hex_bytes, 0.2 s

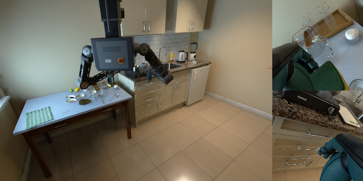R 142 596 1545, 0 100 -1, 11 1 99, 96, tips 15 -12 123, 21 106 124, 4 106 125, -13 107 122. L -327 570 1472, -1 100 0, 63 0 -78, 43, tips 16 -13 125, 21 -72 126, 4 -71 126, -13 -71 122. Base. Camera 787, -2 42 91, 100 4 0

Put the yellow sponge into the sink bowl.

800800800800800800000800800800800800800800800800800800800800800800800800800B4A8008008008008008008008008008008008009BB5A4790
